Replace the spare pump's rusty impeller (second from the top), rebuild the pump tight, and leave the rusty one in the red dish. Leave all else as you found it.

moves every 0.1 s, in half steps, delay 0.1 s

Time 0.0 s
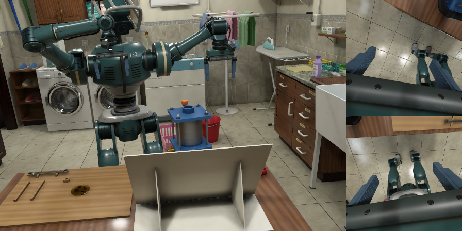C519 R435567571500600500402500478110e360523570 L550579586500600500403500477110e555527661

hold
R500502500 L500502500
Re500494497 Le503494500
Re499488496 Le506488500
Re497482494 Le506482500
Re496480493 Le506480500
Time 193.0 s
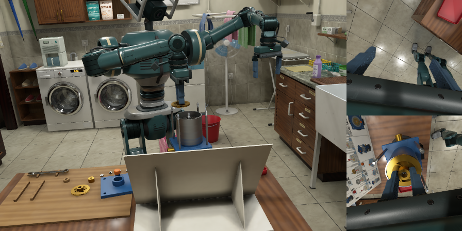C519 R501586527500600500479500598023e429544530 L601579588499600500408499461110e597518663

R398494509e401500504
R395496512e397502511
R397500511
R398510509499500501500
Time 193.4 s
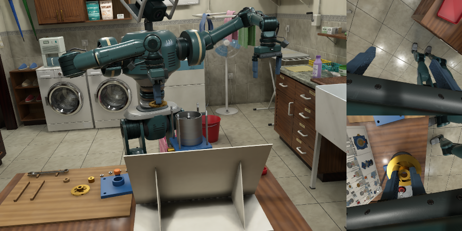C519 R479585530501600500479500598023e408544530 L601579588499600500408499461110e597518663

R398526509
R406540510
R414554508
R421566507
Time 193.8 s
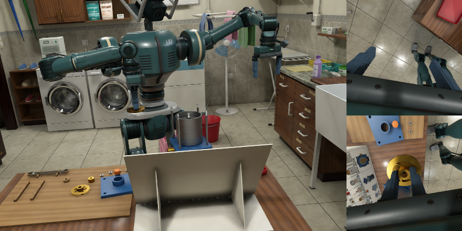C519 R458592532500600500479500598023e387548537 L601579588499600500408499461110e597518663

R426572507
R429576507
R429578507
R432576507
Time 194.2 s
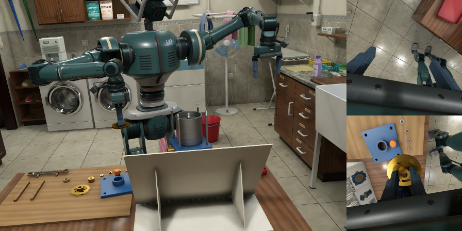C519 R442608534500600500478500598023e370553548 L601579588499600500408499461110e597518663

R432576507
R431576506
R431576506
R431576506
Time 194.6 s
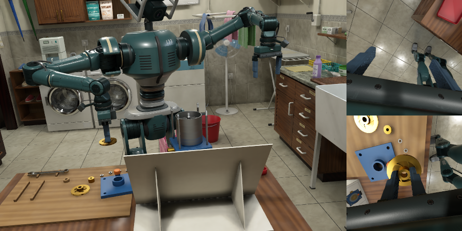C519 R427625535500600500478500598023e359555560 L601579588499600500408499461110e597518663

R432576507
R432576507
R433576506
R446576505
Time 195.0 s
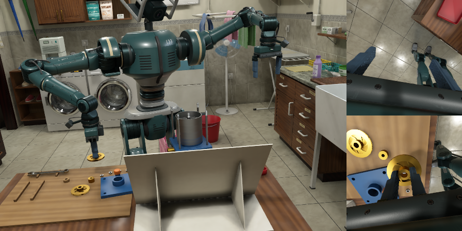C519 R411642537500600500478500598023e353554569 L601579588499600500408499461110e597518663

R459572503
R480556502
R494538500
R501524499
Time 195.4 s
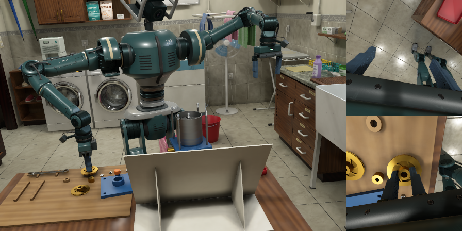C519 R404656538500600500478500598023e353556570 L601579588500600500408499461110e597518663

R501516501
hold
hold
hold
R500502500500500500510
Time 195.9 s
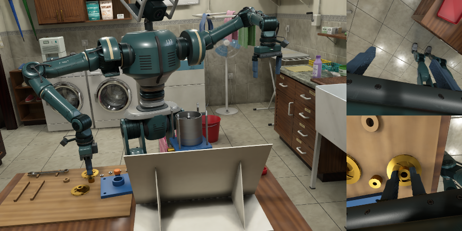C519 R404659538500600500478500598023e354557568 L601579588500600500408500461110e597518663

hold
hold
hold
R500492500
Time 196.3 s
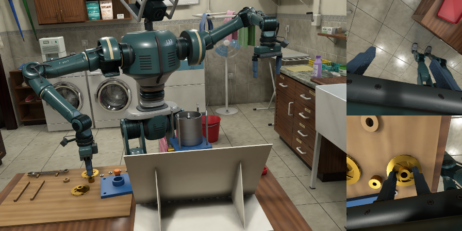C519 R404659538500600500478500598033e354558568 L601579588500600500408500461110e597518663

R500482500
R499476499
R500478500
R500486500
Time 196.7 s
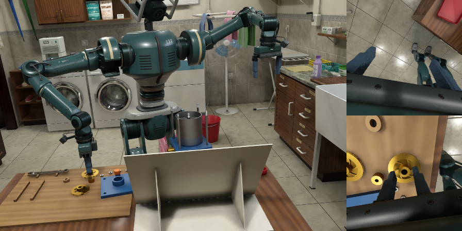C519 R404655538500600500478500598033e353556570 L601579588500600500408500461110e597518663

R500494500
hold
hold
R503476500500500500540
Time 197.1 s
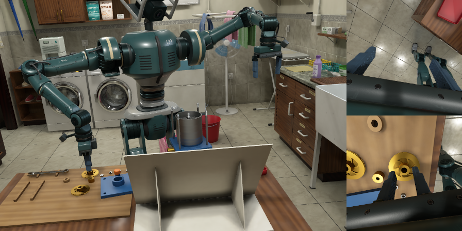C519 R404654538500600500478500598033e353555570 L601579588500600500408500461110e597518663

R510450499500500500540
R533432496500500500540
R555424494500500500540
R569420494500500500540
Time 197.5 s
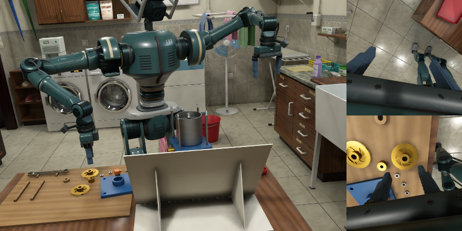C519 R409643537500600500478500598058e352553572 L601579588500600500408500461110e597518663

R572424494501500501540e522506459
R574424493501500501538e529504450
R574422493e535502447
R572424494e541500444
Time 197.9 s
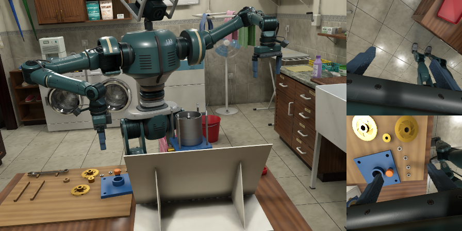C519 R425625535500600500478500598094e356554564 L601579588500600500408500461110e597518663

R574422493
R574422493
R574422493
R572424491
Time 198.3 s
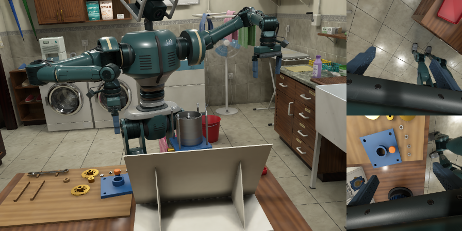C519 R441608534499600500479500598110e367554551 L601579588500600500408500461110e597518663

R575424492
R579430493
R585436493
R592452492
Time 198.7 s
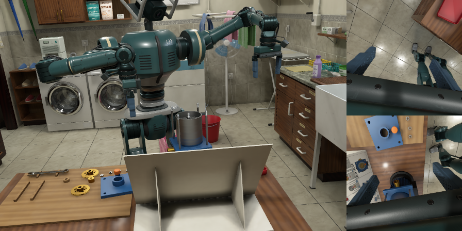C519 R458592532499600500479500598110e382550539 L601579588500600500408500461110e597518663

R601466489
R606484489e600482471
R608496491
R606502489500500497500
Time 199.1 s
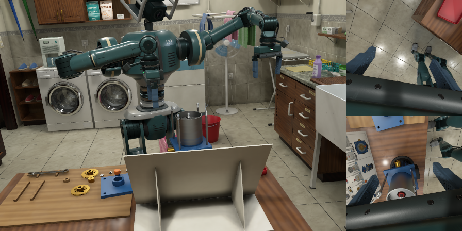C519 R480586530499600500479500598110e404545531 L601579588500600500408500461110e596518663

R606506489
R598510489
R588510490
R562512493
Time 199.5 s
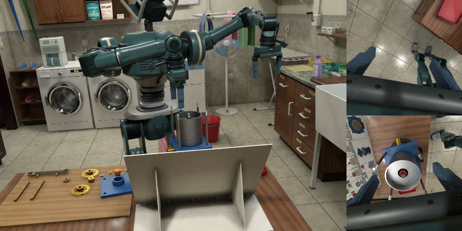C519 R502587527500600500479499598110e426544530 L601579588500600500408500461110e596518663

R540514495
R518512496
hold
R499500499500500500500
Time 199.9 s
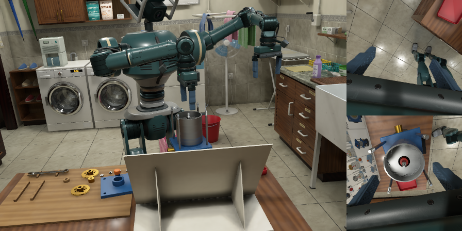C519 R510589526500600500479500598110e436545531 L601579588500600500408500461110e596518663

hold
R500504500
R500520500
R500538500
R500550500
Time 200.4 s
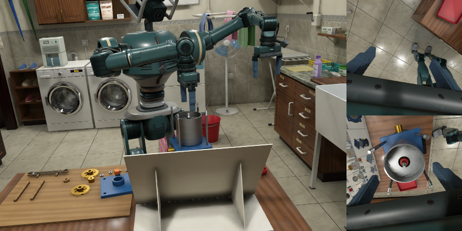C519 R510591526500600500479500598110e436546531 L601579588500600500408499461110e596518663

R500552500
R501540499
R500526500
R500512500
